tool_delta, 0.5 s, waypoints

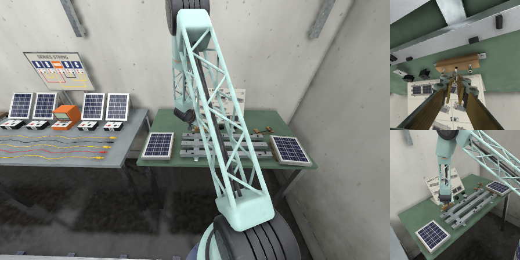R 56 699 908, 36 70 61, -86 0 51, 12. Base. Camera 1605, 0 64 76, 100 0 0

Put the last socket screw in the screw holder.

R508500506500500500496 B500500500
